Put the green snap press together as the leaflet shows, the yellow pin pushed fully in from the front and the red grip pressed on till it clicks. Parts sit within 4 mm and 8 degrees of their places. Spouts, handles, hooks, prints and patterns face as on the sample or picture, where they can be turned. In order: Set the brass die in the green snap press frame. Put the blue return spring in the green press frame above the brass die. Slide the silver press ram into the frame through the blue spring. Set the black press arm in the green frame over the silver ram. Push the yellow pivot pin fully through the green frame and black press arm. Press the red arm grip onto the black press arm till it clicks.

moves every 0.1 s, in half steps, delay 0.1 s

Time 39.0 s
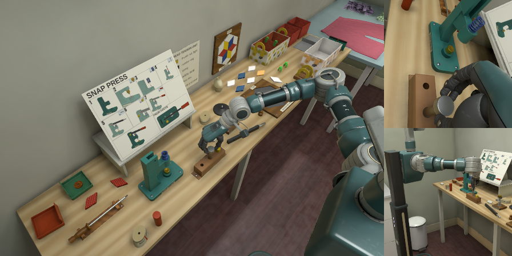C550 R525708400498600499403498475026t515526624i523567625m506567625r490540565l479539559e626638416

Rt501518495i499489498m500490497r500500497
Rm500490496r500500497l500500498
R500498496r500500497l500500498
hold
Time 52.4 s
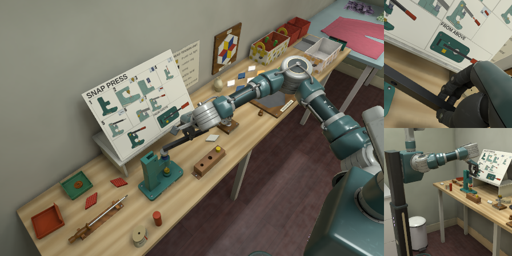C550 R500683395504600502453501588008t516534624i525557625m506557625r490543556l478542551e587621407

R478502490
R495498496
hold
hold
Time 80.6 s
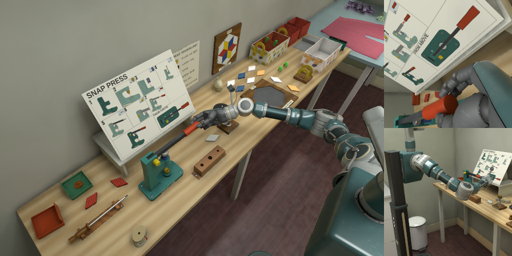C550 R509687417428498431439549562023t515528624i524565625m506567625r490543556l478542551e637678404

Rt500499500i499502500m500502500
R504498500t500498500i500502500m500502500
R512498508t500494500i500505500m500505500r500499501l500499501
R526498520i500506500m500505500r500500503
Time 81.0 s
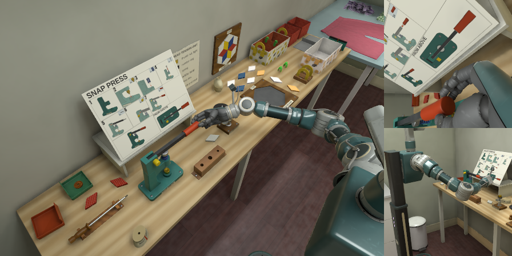C550 R511687418428498431439549562028t515526625i524567625m507569625r490543556l478542551e637677404

R540498533m500502500r500499504l501498505
R549498542
R544498539r500497504l500499503
R534500531r500498504l500500502
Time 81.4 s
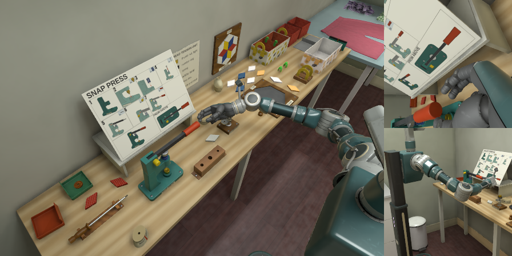C550 R519687427427498431439549563037t515521625i524572625m507572625r490542561l479539555e641677404

R518498515r500498503
Rr500500502l500500502
R500498496r500500502
Rl500500502
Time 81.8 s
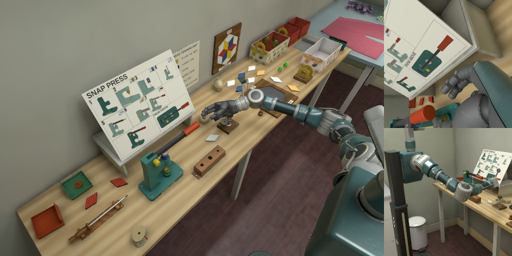C550 R522687430428498431439549563037t515521625i524572625m507572625r490540564l478539558e643676403

Rr500501501
hold
hold
hold
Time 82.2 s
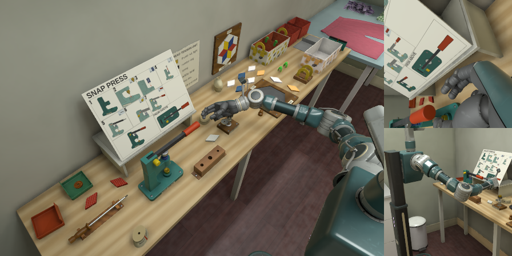C550 R522687430428498431439549563037t515521625i524572625m507572625r490540566l478539559e643676403

hold
hold
hold
hold
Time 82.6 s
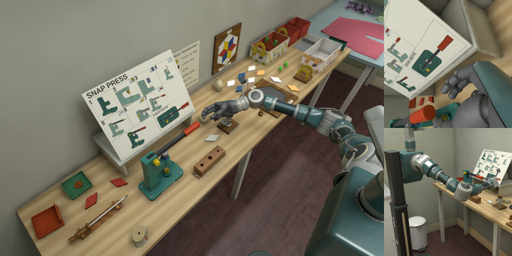C550 R522687430428498431439549563037t515521625i524572625m507572625r490541566l478539559e643676403

done
